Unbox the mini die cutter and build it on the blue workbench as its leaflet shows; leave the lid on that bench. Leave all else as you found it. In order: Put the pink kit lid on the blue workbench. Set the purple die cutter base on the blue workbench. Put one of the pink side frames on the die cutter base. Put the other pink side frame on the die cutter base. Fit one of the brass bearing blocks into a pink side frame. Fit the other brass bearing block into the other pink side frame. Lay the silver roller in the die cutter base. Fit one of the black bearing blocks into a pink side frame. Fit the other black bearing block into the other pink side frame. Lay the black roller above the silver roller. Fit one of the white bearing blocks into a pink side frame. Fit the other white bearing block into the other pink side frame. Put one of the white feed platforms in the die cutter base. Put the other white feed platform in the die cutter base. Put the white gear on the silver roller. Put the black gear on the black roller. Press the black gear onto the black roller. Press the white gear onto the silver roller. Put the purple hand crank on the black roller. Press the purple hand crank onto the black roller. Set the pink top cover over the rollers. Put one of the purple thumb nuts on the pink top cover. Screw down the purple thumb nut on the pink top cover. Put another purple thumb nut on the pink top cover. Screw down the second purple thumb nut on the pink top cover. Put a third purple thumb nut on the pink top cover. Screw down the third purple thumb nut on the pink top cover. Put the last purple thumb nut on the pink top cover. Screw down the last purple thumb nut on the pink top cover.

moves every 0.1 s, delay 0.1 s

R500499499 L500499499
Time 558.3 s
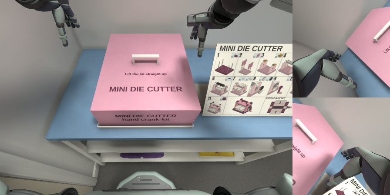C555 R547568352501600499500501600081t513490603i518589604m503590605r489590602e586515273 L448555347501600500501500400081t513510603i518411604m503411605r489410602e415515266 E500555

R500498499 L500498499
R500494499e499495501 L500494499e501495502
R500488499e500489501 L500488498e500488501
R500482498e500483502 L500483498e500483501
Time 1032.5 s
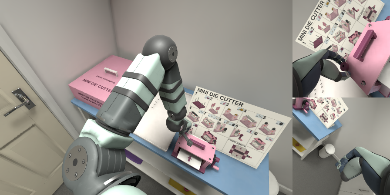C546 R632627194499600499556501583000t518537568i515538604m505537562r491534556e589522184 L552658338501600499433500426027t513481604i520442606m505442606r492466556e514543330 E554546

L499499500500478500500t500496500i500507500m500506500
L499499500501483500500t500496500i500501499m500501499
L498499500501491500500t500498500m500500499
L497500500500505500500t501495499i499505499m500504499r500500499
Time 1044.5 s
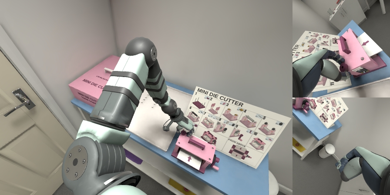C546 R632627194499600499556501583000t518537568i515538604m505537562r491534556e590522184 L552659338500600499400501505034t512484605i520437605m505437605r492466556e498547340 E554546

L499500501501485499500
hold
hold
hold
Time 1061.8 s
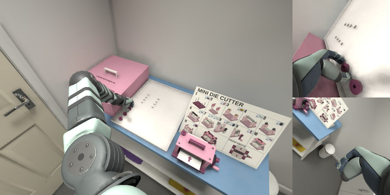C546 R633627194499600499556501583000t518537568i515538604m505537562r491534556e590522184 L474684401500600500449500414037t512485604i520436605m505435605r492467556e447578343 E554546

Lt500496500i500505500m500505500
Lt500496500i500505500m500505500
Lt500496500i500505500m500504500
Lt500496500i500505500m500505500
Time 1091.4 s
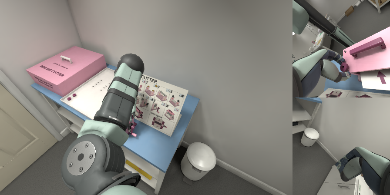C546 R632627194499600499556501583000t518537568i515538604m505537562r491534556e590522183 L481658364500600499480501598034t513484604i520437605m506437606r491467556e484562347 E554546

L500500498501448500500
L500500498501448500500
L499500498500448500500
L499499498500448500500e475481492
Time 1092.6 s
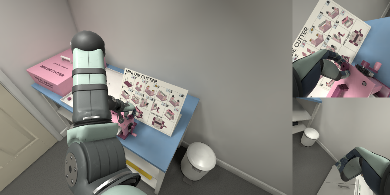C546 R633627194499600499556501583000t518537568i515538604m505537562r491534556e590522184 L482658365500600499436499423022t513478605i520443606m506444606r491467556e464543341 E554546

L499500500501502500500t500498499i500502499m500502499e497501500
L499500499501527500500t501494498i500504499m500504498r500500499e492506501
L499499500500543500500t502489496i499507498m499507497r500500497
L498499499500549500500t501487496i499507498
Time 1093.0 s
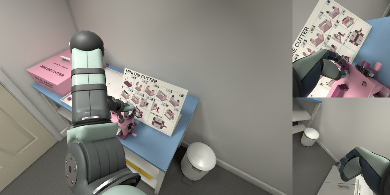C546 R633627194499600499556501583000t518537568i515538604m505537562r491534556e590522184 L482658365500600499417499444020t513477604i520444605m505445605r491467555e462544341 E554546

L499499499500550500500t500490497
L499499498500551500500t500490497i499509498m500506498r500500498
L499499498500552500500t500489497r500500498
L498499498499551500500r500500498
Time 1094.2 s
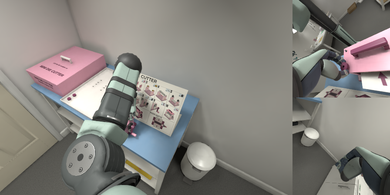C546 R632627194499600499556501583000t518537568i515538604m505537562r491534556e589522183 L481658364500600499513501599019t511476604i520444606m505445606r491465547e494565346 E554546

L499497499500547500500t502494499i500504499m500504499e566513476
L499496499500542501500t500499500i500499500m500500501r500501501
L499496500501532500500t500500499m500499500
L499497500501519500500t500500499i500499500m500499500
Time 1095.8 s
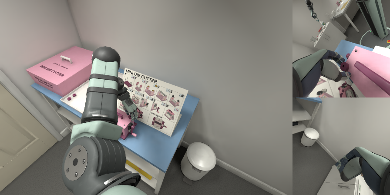C546 R633627194499600499556501583000t518537568i515538604m505537562r491534556e590522183 L482658365500600499417501555034t512484605i520437606m505437606r491466555e468555346 E554546

L499500499501448500500
L500500499501449500500
L500499499500449500500t500495500i500505500m501504500
L499499500500449501500t500494500i500506500m501506500
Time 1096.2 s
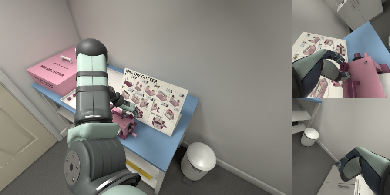C546 R633627194500600499556501583000t518537568i515538604m505537562r491534556e590522183 L482658365500600498402500481033t512483605i520438606m505438606r491466555e462548343 E554546

L499499500501450501500t500494500i500506500
L500499500501451501500t500494500i500506500m500506500
L500499500501461500500t500495500m500506500
L499499500501478500500t501499499i499503499m500502499
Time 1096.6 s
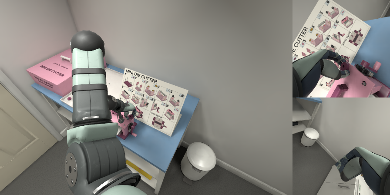C546 R633627195499600499556501583000t518537568i515538604m505537562r491534556e590522184 L482658365500600499436499423021t511478605i521444606m506444606r491466555e463543341 E554546

L499499500500502500500t502494498i499504498m500502498
L499500500500527500500t503490497i499505498m499503498r500500497
L499499499500543500500e492510503
L499499499500549499500t501490498
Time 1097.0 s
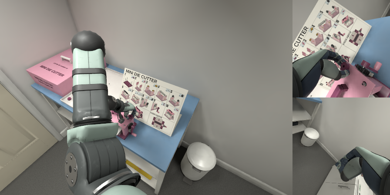C546 R633627194499600499556501583000t518537568i515538604m505537562r491534556e590522183 L482658365499600499417499444020t513477604i520443605m505445605r491466553e462545341 E554546

L499499499500550499500t500491498i499507499r500500498
L499499498500551500500t500492498r500500498
L499499498500551500500r500500498
L499499498499551500500
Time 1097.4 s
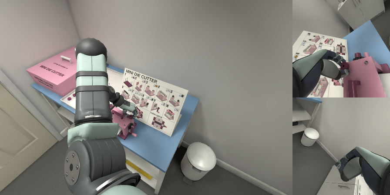C546 R633627194499600499556501583000t518537568i515538604m505537562r491534556e590522183 L482658365500600499401500516020t513476604i520443606m505445605r491466550e464551344 E554546

L499498498499552500500r500499498
L498498498500551500500t500491498i499508498m500504499r500499498
L498498498500551500500t501490497i499509497
L498498498500551500500t501489497i499510497m500506498r500499498
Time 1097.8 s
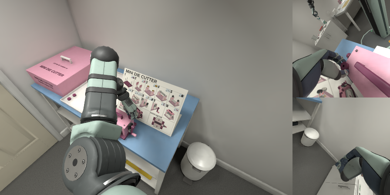C546 R632627194499600499556501583000t518537568i515538604m505537562r491534556e590522183 L481658365500600499441501581019t511475604i520443606m505444606r491465548e473559347 E554546

L498498498500551500500
L498498498500551501500r500499499
L498497499500551501500t503489497
L498497499500550501500
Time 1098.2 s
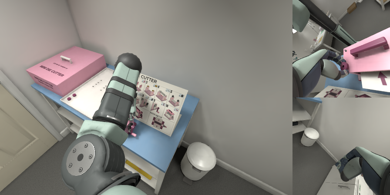C546 R632627194499600499556501583000t518537568i515538604m505537562r491534556e589522183 L481659364500600499513501599019t511476604i520444606m505445605r491464547e494565346 E554546

L499497499500547501500t502494499i499504499m500503499
L499496499500542500500t500499500i500499500m500499500
L498496499500532500500t499500500
L498497500501519500500t499500500i500499500
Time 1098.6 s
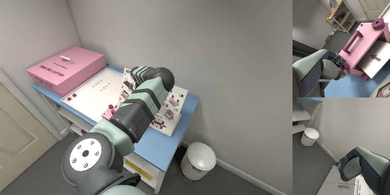C546 R632627194499600499556501583000t518537568i515538604m505537562r491534556e589522183 L481658364500600498568502574022t511477605i520442606m504444606r491464547e519573335 E554546

L499498500501508500500t500500499i500499500m500499500
L499499499500502500500t500500499m500499500
Lt500504500i500495500m500495500
Lt501507500m500494500r500501504
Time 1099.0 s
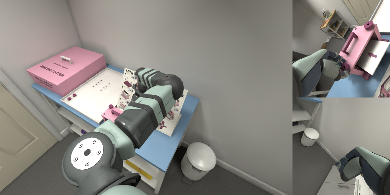C546 R632627194499600499556501583000t518537568i515538604m505537562r491534556e589522183 L481658364499600498573502568025t511479604i520441606m504441606r491464547e523574333 E554546

Lm501496500r500502505
Lt501503500r500502506
L499499499500493500500r500501505
L498500499500479500500t501500500
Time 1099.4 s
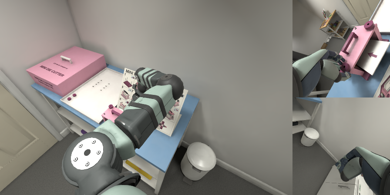C546 R632628194499600499556501583000t518537568i515538604m505537562r491534556e589522183 L481658364499600498570502571035t512484604i520437606m505437606r491466553e521574334 E554546

L497500500501466500500e450478528
L497501500501458500500r500500501
L498501499500453500500
L498500499500449500500
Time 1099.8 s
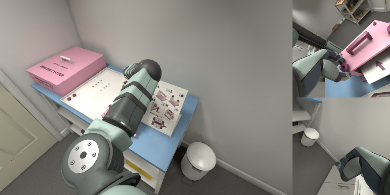C546 R632627194499600499556501583000t518537568i515538604m505537562r491534556e590522183 L481658364499600498518502598035t512484604i520437606m505437606r491466555e497565345 E554546

L499500499501448500500
L500500498501448500500
L500500498500448500500
L500499498500448500500
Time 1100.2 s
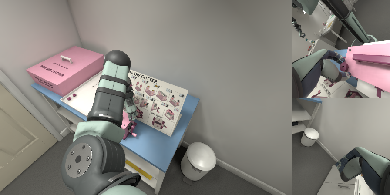C546 R633627194499600499556501583000t518537568i515538604m505537562r491534556e590522183 L481658365500600499444501583035t512484604i520437606m505437606r491466555e475560348 E554546

L499499498500448500500
L499500499501448500500e474481492
L499500499501448500500
L500499499500449500500
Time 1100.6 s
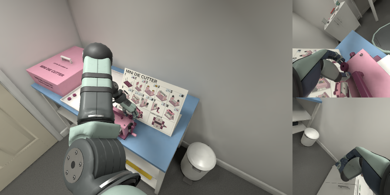C546 R633627194500600499556501583000t518537568i515538604m505537562r491534556e590522183 L482658365500600499402500519035t512484604i520437606m505437606r491466555e464552344 E554546

L500499499500449500500t500497500i500505499m500505499
L500499500501449501500t500495500i500507499m500506499
L499499500501450501500i500506500m500506500
L499499500501451501500t500496500i500504500m500505500
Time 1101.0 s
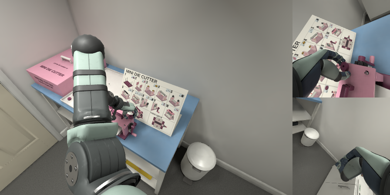C546 R633627194499600499556501583000t518537568i515538604m505537562r491534556e590522184 L482658365500600499416499446025t513481604i520443605m505443605r491466555e462545341 E554546

L499499500501461500500t500496500i500499500m500505500
L499499500501478500500t500496500m500500499
L499500500500501500500t500496500
L499500500500527500500t500498500i499502500m500503499
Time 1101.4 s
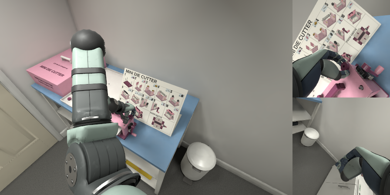C546 R632627194499600499556501583000t518537568i515538604m505537562r491534556e590522184 L481658365500600499438499422023t512478605i520442605m505443605r491466555e463543341 E554546

L499499500500543500500t501494499i499504500m500506499r500500499
L499499499500549500500t500494498r500500497
L499500498500550499500t500493498i499505499
L499500498500551499500t499492497i499505498m500506498e501517507
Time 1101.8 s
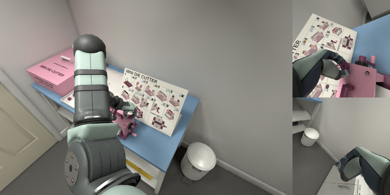C546 R633627194499600499556501583000t518537568i515538604m505537562r491534556e590522183 L482658365500600499402500479021t514477604i520443606m505445605r491466553e463548343 E554546

L498499498499551500500t499492498i500505499m500505498r500500498
L498499497499551500500t499491498i500505499m500506498r500500498
L498499497500551500500t500491498i499506499r500500498
L498499498500551500500t501489497i499507498m500507497r500500498
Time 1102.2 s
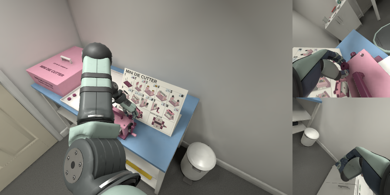C546 R632627194499600499556501583000t518537568i515538604m505537562r491534556e590522183 L481658365501600499415501552020t512476604i520443605m505445606r491466551e467555346 E554546

L498499498499552501500t501490497r500499498
L498498498500552501500r500499498
L498498498500551500500m499508497r500499498
L498498498500551501500
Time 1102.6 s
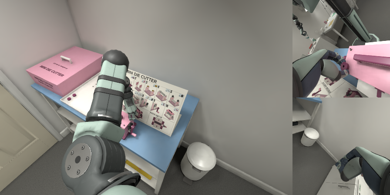C546 R632627194499600499556501583000t518537568i515538604m505537562r491534556e589522183 L481658364501600499475501597020t511476604i520443605m505444605r491465548e482562348 E554546

L498497499500551501500
L498497499500550501500t503490497r500499499
L499497499500547500500t501495499i500503500m501504499
L499497499500542500500t500499500i500499500m501500500r500500501e559517471
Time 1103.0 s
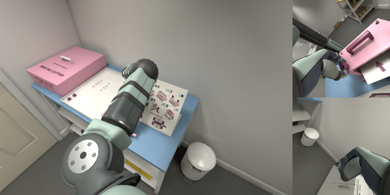C546 R632627194499600499556501583000t518537568i515538604m505537562r491534556e589522183 L481659364500600498547502588020t512477604i520444605m504445605r491464547e509569341 E554546

L499496499500532500500t499500500m500499500r500501501
L499497499501519500500t499500500i500499500m500499500
L499499499501502500500t499500500i500499500m500499500e505508496
L498500499500484500500t499500500i500498500m500498500e479495515
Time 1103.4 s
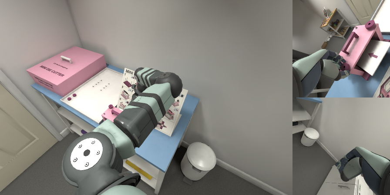C546 R632627194499600499556501583000t518537568i515538604m505537562r491534556e589522184 L481658364500600499570501571023t512479605i520443605m505443606r491465548e521574334 E554546

L497500500500471500500t499504500i500495500m500495500e458481526
L498501500500463500500t501506499m500495499r500501503
L498501500500458500500r500501505
L498500499500455500500t502502500
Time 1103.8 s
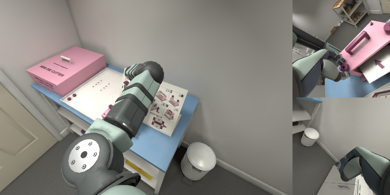C546 R632627194499600499556501583000t518537568i515538604m505537562r491534556e590522183 L481658364500600498526502597033t512484604i520438605m505438605r491466551e500566345 E554546

L499500498501453500500t501495500i500504500m501505500r500500505
L500500498501453500500t501495500i500505500m501504500
L500499498500453500500t500495500m500504500
L500499498500453500500t500497500i500505500m500500501e460485498
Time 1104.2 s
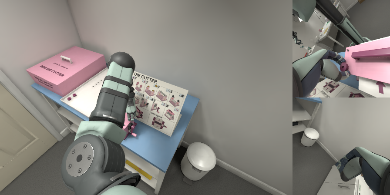C546 R632627194499600499556501583000t518537568i515538604m505537562r491534556e590522183 L481658364500600499457501590026t513480604i520442605m505441605r491466555e478561348 E554546

L500500499500462500500t500497500i500505500m500499500
L499500499500479500500t500497500i500505500m500499500
L499499499500502500500i499500500
L500499500501526500500t500497501
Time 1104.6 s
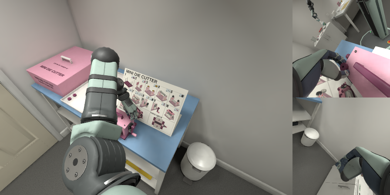C546 R633627194500600499556501583000t518537568i515538604m505537562r491534556e590522184 L482658365500600498431501572022t513477604i521445606m505441605r491466555e471558347 E554546

L500499500501541500500t499500500i499503499m500501500
L500499499500545500500t500496499i499506499m500503499r500500499
L500499499499546500500t500494498i499508498m500504499r500500497
L500498499500546500500t500492497m500504498
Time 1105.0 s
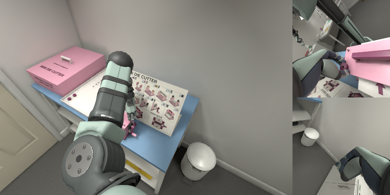C546 R633628194499600499556501583000t518537568i515538604m505537562r491534556e590522183 L481659364500600498488502599021t513477604i520445606m505442605r491466554e486563348 E554546

L500498499500545500500t499491497i499508498m500504499
L501498498500543500500t499490497m500504499r500500498
L501497498500540500500t500495499i500504499m500502500r500500499
L501497498500537500500t500500501i500499500m500499500r500500501
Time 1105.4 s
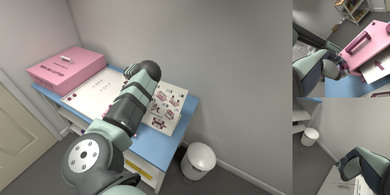C546 R632627194499600499556501583000t518537568i515538604m505537562r491534556e590522183 L481659364499600499550501587020t514477604i520446606m505443605r491466552e511569340 E554546

L501497498500529500500t500501500
L500498498500517500500i500499500m500498500
L499499499500507500500t499500500m500498500
Lt499501500i500499500m500498500
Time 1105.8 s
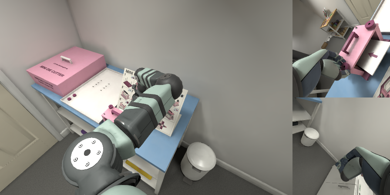C546 R632628194499600499556501583000t518537568i515538604m505537562r491534556e589522184 L481659364499600498573502569024t514479604i520443606m505441605r491466553e522574333 E554546

Lt499505500i499495499m500495500
L499499500500500500500i499493499m500496500r500500501
L499499499i500495499m500498500r500500502
hold
